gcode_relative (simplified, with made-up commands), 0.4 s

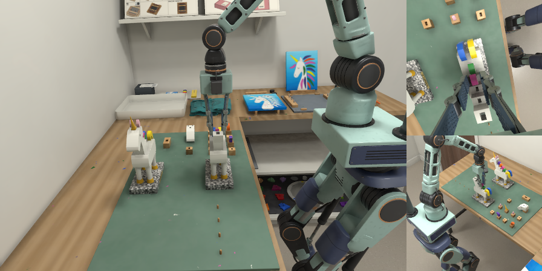R 438 -8 188, 0 -1 -100, -100 -1 0, 25. Base. Camera 453 825 547, 3 -91 -42, -100 -2 -4

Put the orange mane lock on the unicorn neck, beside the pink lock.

G91 G1 X-0.4 Y-2.6 Z11.7 A0.0 B0.0 C0.0 S25.5
